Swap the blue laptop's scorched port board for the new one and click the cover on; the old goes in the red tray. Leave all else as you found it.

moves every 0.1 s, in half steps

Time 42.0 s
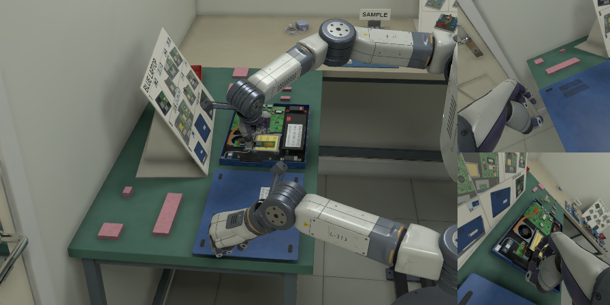C532 R509719610507600499515500599003t518534606i519559608m507545563r490542556l478542551e566658636 L494716505498594535599508486017t515475624i515431625m506457574r490460566l479461559e592678445

B500472527
B500458541
B498447550
B496440556
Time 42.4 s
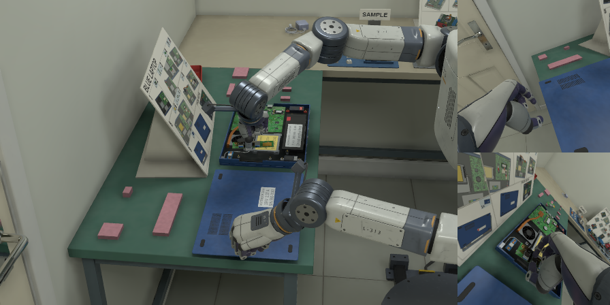C532 R508719610507600500504500600003t518534606i519559608m507545563r490542556l478542551e562658641 L505716503494594535600508496017t515475624i515431625m506457574r490460566l479461559e609678454

B494439558
B491442556
B490450549
B491461539
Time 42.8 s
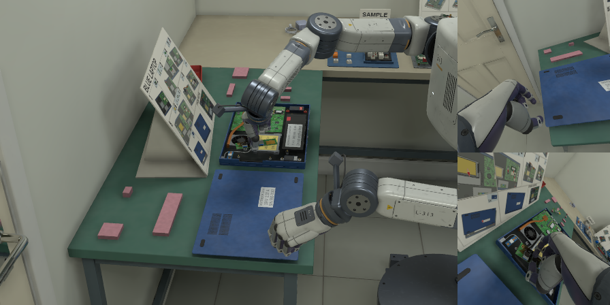C532 R511719610507600501487500599003t518534606i519559608m507545563r490542556l478542551e558658649 L526715504488594533599508514017t515475624i515431625m506457574r490460566l479461559e635678472

L498502496500500500500 B493474527
B497488512
L498504496
hold
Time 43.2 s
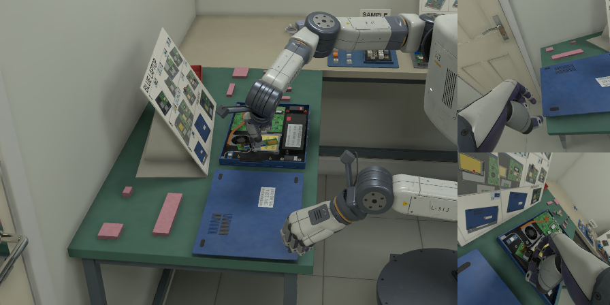C532 R511719609507600501483500599003t518534606i519559608m507545563r490542556l478542551e557658651 L530716504486594532598508517017t515475624i515431625m506457574r490460566l479461559e643678478

hold
hold
hold
hold
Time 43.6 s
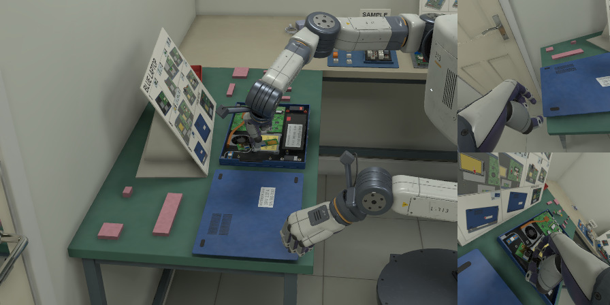C532 R511719609507600501483500599003t518534606i519559608m507545563r490542556l478542551e557658651 L530716504487594532598508517017t515475624i515431625m506457574r490460566l479461559e642678478

hold
hold
hold
R501496513501498502500
R501492530500496504500
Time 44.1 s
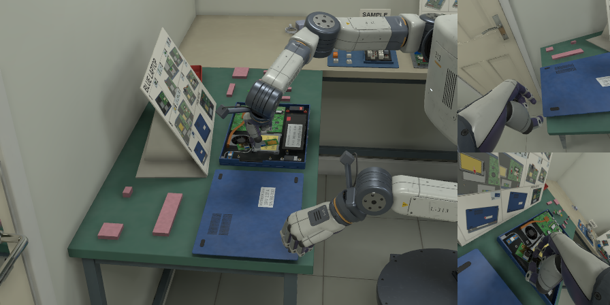C532 R512719609507600501483500599003t518534606i519559608m507545563r490542556l478542551e557658652 L530716504487594532598508517017t515475624i515431625m506457574r490460566l479461559e642678478

R502484553501492508500e494460565
R503480576501488513500e496444586
R507480607506480519500e503438618
R508484631507472523500e510448641
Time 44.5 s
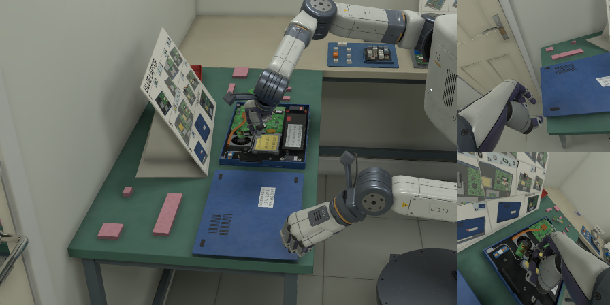C532 R512716623497600503475496597003t518534606i519559608m507545563r490542556l478542551e556649668 L530716504487594533598508517017t515475624i515431625m506457574r490460566l479461559e642678478

R510490641509466527500e521456647
R510494639511466526500
R511498636510466524500
R509498633511466521500
